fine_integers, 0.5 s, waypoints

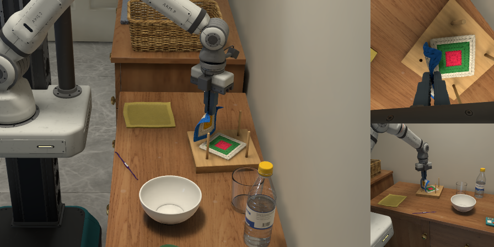R 184 577 926, 0 1 -100, 64 77 1, 5. Camera 1660 408 1773, -85 6 -52, 5 100 4
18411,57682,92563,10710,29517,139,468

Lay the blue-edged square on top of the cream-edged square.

21074,61061,89563,10781,29508,67,0
